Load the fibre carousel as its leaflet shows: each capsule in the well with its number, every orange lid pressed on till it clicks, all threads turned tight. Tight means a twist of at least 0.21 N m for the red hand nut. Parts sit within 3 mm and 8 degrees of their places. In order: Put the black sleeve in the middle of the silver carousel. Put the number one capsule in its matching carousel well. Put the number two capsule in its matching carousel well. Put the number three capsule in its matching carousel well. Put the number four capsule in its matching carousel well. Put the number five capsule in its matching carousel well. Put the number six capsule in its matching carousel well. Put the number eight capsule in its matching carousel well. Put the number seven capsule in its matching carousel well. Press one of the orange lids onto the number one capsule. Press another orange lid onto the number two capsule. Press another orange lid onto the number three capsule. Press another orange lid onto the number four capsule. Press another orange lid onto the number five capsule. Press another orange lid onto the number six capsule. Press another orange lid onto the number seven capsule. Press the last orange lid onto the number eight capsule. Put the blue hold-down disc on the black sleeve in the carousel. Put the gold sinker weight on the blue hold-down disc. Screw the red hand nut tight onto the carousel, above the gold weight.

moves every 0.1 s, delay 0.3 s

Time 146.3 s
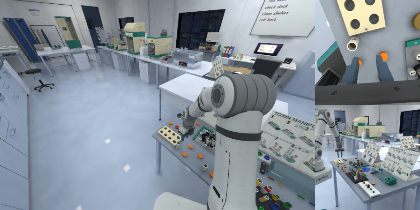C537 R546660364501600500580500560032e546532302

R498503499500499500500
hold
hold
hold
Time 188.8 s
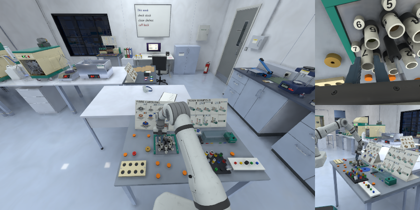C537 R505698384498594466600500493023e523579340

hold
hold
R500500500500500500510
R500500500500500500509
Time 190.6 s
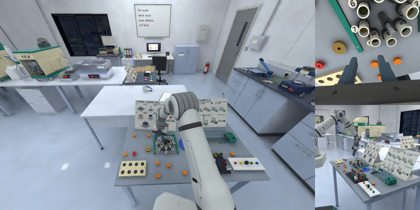C537 R503683373493597478596500472039e524559329

R496524460507516496500
R497528464506515496500
R498531471506514496500
R499531479505512496500
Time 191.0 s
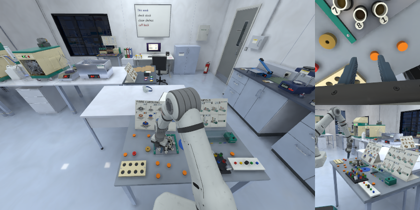C537 R501690356494599490587500451039e521551321

R499527487504509497500
R500520494503507498500
R500511498
hold
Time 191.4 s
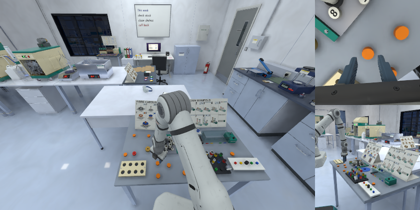C537 R500701346498600498578500437039e514554321

hold
hold
R500507501
R499514502
R499515502
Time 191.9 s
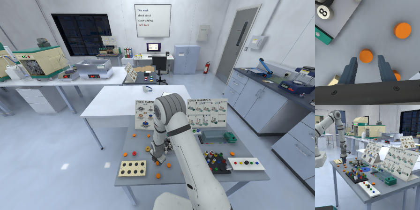C537 R500706344500600500574500433039e511558323

R499510501
R500505500
hold
hold
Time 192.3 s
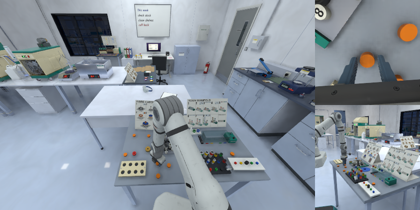C537 R500711345500600500574500433039e510562325

R500499500500500500477
hold
hold
hold
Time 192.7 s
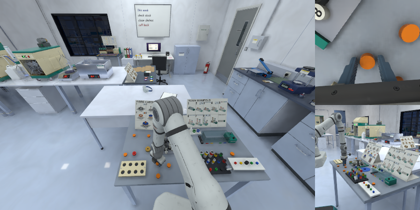C537 R500712345500600500574500433039e509563326

hold
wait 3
R501487501501504499500
R502473503502507498500
R507462511503512497500
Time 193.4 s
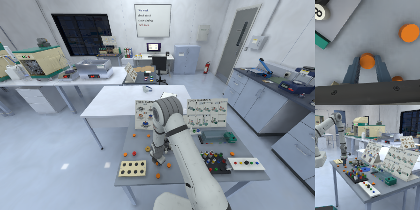C537 R500712345500600500574500433028e509563326

R512459519503515495500
R517460528503518495500
R521465533503518494500
R524471538503518494500
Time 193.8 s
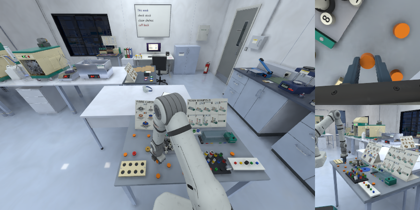C537 R501703347502600503567501426028e512556322

R525478540503517494500
R523492537503516494500
R520506530503514494500
R512516519502511496500
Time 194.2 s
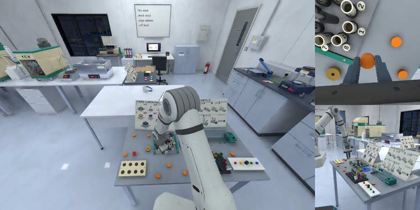C537 R509688360510599505547500412028e519548317

R506518508501508497500
R502512502
hold
hold
